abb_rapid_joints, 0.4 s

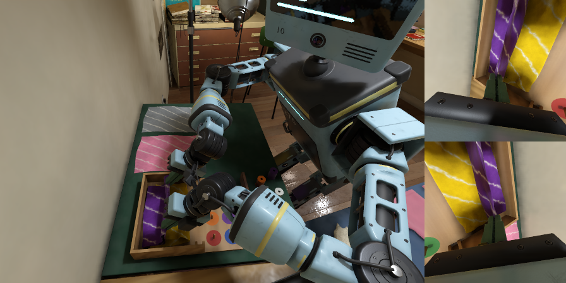R joints 124 -10 -96 68 56 -84 -1, 617 111 79, 59 -9 -81, 80 -11 59, 2. L joints 121 53 -91 105 60 -62 -38, 639 254 82, 60 -9 -80, -79 11 -60, 2. Torso joints 318. Base. Camera 605 502 643, -21 -68 -70, -97 24 6
T_ROB_R: MoveAbsJ [123.7,-10.3,-95.7,67.6,56.5,-83.8,-0.7], vmax, fine, tool0;
T_ROB_R: g_MoveTo 2.2;
T_ROB_L: MoveAbsJ [120.8,52.7,-91.3,105.2,59.6,-62.0,-37.9], vmax, fine, tool0;
T_ROB_L: g_MoveTo 2.4;
Set_torso [318.0];
Set_base [0.0,0.0,0.0];

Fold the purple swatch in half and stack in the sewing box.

T_ROB_R: MoveAbsJ [121.6,-10.1,-95.2,70.2,57.7,-85.4,0.9], vmax, fine, tool0;
T_ROB_R: g_MoveTo 0.0;
T_ROB_L: MoveAbsJ [119.4,54.0,-92.0,108.0,60.5,-63.9,-37.3], vmax, fine, tool0;
T_ROB_L: g_MoveTo 4.4;
